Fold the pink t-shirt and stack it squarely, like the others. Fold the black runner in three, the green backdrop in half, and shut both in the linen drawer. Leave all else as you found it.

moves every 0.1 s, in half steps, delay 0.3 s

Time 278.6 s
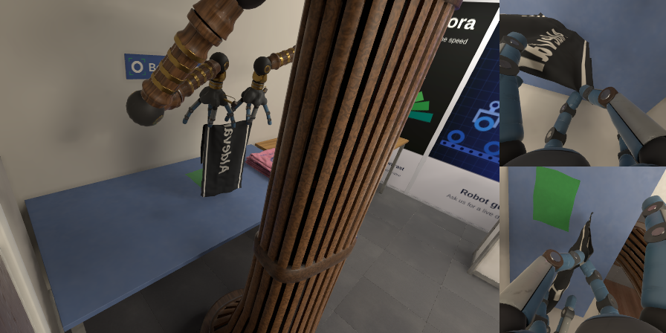C528 R515602564491598515528517405000t500491679i621500675m497509678r385500677e609492597 L469602536491599514528516405000t500506680i616500677m503488679r385500677e434562434

B442475518
B440473519
B438472520
B437473520
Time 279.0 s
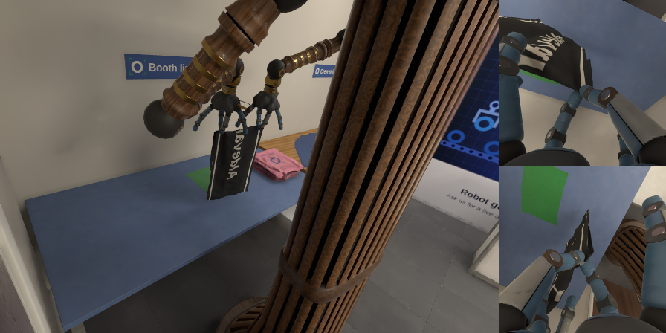C528 R529602549490598514532517407000t500491679i621500675m497509678r385500677e618493588 L484602519490599514532517407000t500506680i616500677m503488679r385500677e449562419

L504498499 B438473520
B440473519
B443475518
B447477517
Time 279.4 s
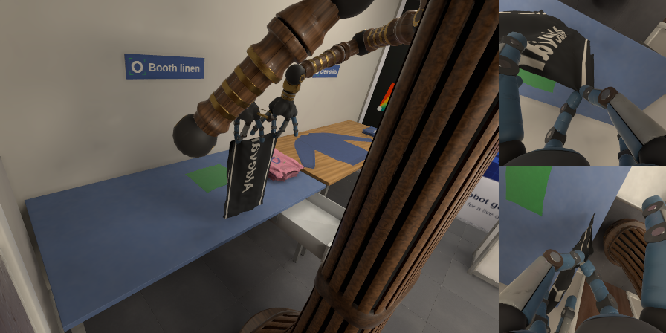C528 R547602531489598514538517409000t500491679i621500675m497509678r385500677e633493575 L504602498490599514537517409000t500506680i616500677m503488679r385500677e475562396

B453479515
B459482513
B466486511
B474489508
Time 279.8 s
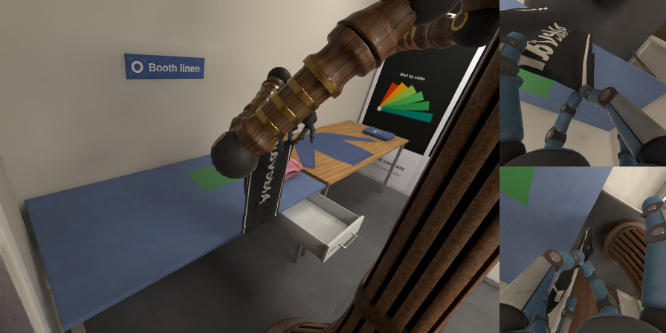C528 R564602515488598513542517411000t500491679i621500675m497509678r385500677e648493563 L523602479489598513542517411000t500506680i616500677m503488679r385500677e500562376

B483493506
B491496503
B497497501
B500493500
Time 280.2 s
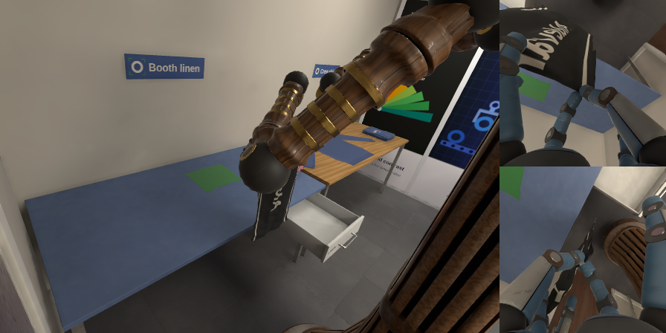C528 R575602506488598513545517412000t500491679i621500675m497509678r385500677e659493556 L535601470488598513545517412000t500506680i616500677m503488679r385500677e518562364

B500487500
B500480500
B499473500
B498466500
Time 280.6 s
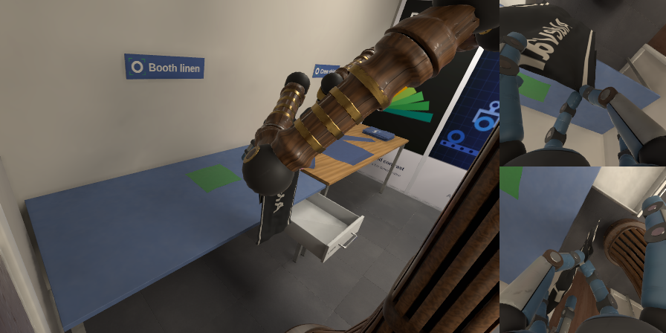C528 R575602508488598513545517413000t500491679i621500675m497509678r385500677e661493558 L536602471489599513545516412000t500506680i616500677m503488679r385500677e521562365

B498460500
B498455501
B498451501
B498448501
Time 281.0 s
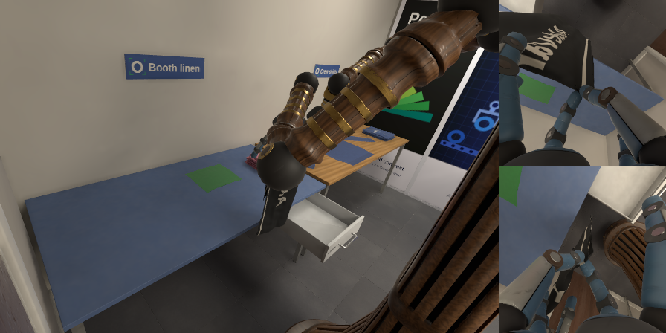C528 R586602515488598513545517413000t500491679i621500675m497509678r385500677e669492564 L546602478489599513545517412000t500506679i616500677m503488679r385500677e528562371

B498445500
B498442500
B497440501
B497438501
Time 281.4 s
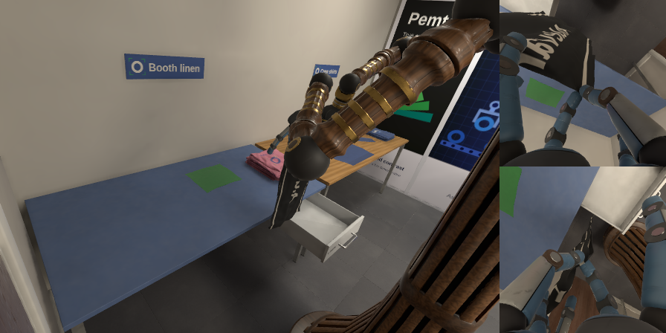C528 R602602530488598513546517413000t500491679i621500675m497509678r385500677e684493578 L562602493488599513546517412000t500506680i616500677m503488679r385500677e544562385

B497438500
B498439500
B498440501
B498442501
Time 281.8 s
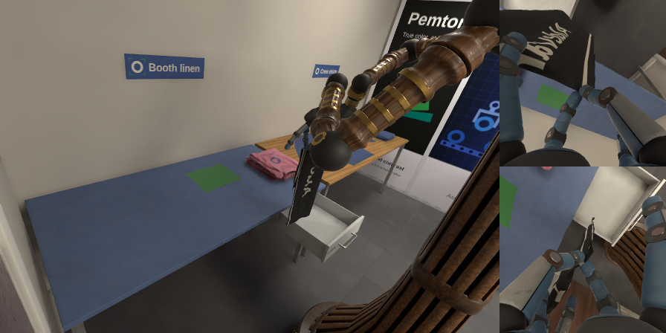C528 R622602547488598513546517413000t500491679i621500675m497509678r385500677e704493595 L583602510488599513546517413000t500506680i616500677m503488679r385500677e564562401

B497446500
B498449500
B498453501
B498458501
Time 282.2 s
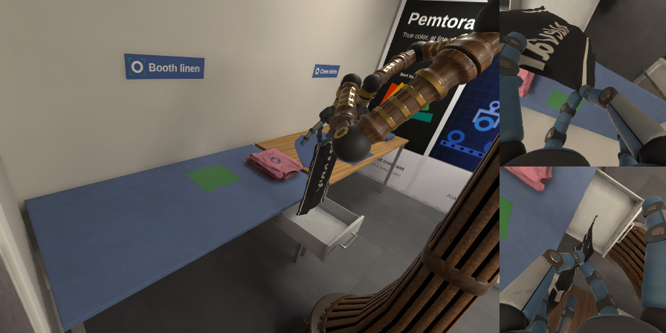C528 R644602566488598512546517413000t500491679i621500675m497509678r385500677e728493616 L605602529488599512546516413000t500506680i616500677m503488679r385500677e589562423

B498464500
B499469500
B499475500
B499482500
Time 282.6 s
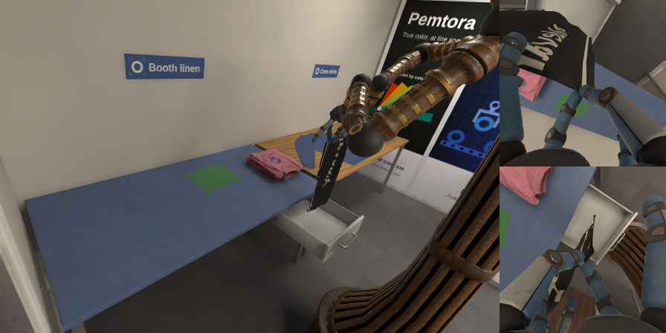C528 R657602577488598512546517413000t500491679i621500675m497509678r385500677e739493626 L618602540488599512546516413000t500506680i616500677m503488679r385500677e600562432

B500489500
hold
hold
hold
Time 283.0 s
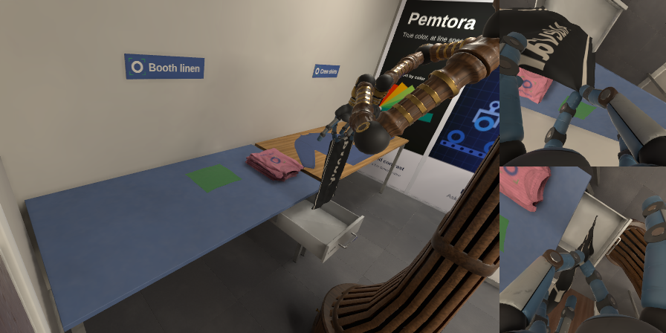C528 R664602584488598512546517413000t500491679i621500675m497509678r385500677e747493633 L625602547488599512546516413000t500506680i616500677m503488679r385500677e609562439

hold
hold
hold
hold
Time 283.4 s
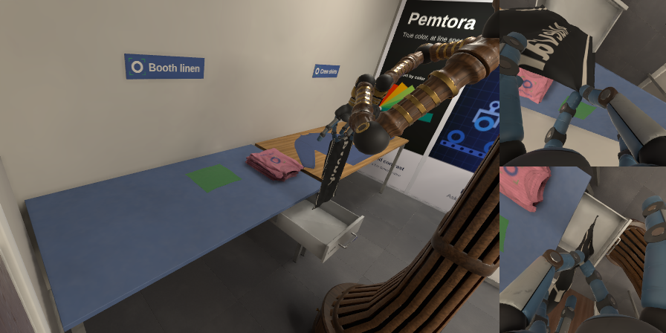C528 R664602583488598513546517413000t500491679i621500675m497509678r385500677e748493634 L624602546488599513546517413000t500506680i616500677m503488679r385500677e609562440

hold
hold
hold
hold
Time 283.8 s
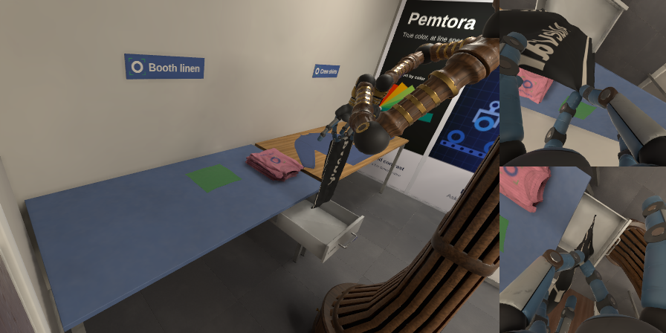C528 R664602584488598513546517413000t500491679i621500675m497509678r385500677e748493634 L625602547488599512546517413000t500506680i616500677m503488679r385500677e609562440

hold
hold
hold
hold
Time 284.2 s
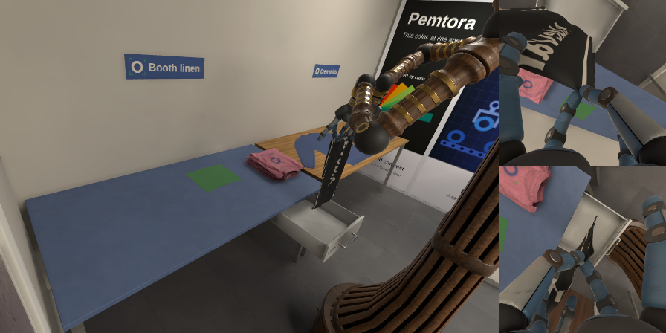C528 R664602584488598513546517413000t500491679i621500675m497509678r385500677e748493634 L625602546488599512546517413000t500506680i616500677m503488679r385500677e610562440

hold
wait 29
R500496500 L498496501
R497492503503500501500 L496492501503500501500
R491488505504500505500 L493488505504500505500
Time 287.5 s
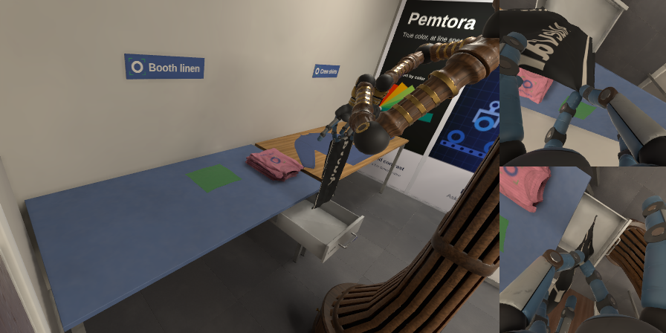C528 R664602584488598513546517413000t500491679i621500675m497509678r385500677e748493634 L625602546488599512546517413000t500506679i616500677m503488679r385500677e610562440

R487486507504500505500 L488486508504500505500
R487482511506500504500 L487482511506500504500
R486480514506500506500 L486480514508500506500
R485480512506500506500 L484480514507500508500
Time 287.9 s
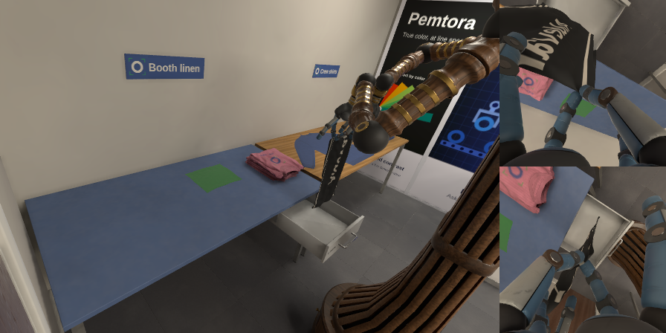C528 R662600585486598515546520413000t500491679i621500675m497509678r385500677e748491634 L623600548486598514545519413000t500506679i616500677m503488679r385500677e608561441

R485480512506500506500 L483480512507500508500
R484480514508500506500 L485480512506500506500
R486480514508500506500 L486480514508500506500
R485480512507500508500 L484480514508500506500
